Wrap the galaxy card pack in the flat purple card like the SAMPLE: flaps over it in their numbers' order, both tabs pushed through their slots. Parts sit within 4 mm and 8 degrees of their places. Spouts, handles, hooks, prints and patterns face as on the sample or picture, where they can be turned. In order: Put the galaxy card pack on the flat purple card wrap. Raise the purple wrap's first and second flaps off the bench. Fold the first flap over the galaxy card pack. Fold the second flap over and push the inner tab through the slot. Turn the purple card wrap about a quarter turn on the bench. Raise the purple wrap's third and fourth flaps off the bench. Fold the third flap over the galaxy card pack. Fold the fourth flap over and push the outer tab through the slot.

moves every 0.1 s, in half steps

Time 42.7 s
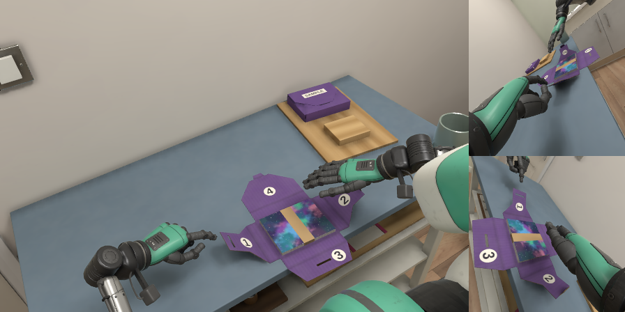C541 R553686418482598506407481532023t558602574i527639601m504642612r483637605l459619589e667661402 L462685383527592528435539434000t533422594i529390621m505460564r490462559l478463555e473672288

Rt489484518i502481516m500406497r504426510l507457516
Rt480479518i502477516m501406457r507402472l516423495
Rt481483511i502485509m502441442r506425442l517428462
Rt485493503i501490505m501483459l517461453
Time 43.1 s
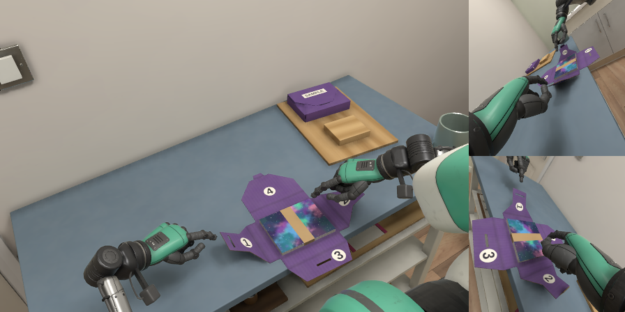C541 R553686418482598506407481532000t537582594i529616618m506540575r490536573l477539575e667661402 L462685383527592528435539434000t533422594i529390621m505460564r490462559l478463555e473672288

Rt492497501i500493503l507494468
Rt498497501m500500493l499500489
R500504500t500497502m500501495r500500498l499501497 L500502500
R499518497t501497501r500501498l500500498 L502516501
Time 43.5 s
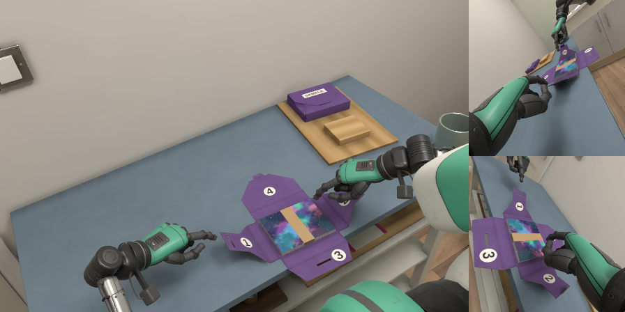C541 R553687418482598506407481532000t533579595i529610621m506540565r490537560l477537556e667661401 L462685383527592528435539434000t533422594i529390621m505460564r490462559l478463555e474672288

R499536497t500499500 L504534500
R499554497 L516550508
R500564500500502500500 L531556514500502500500
R500552500 L540528519
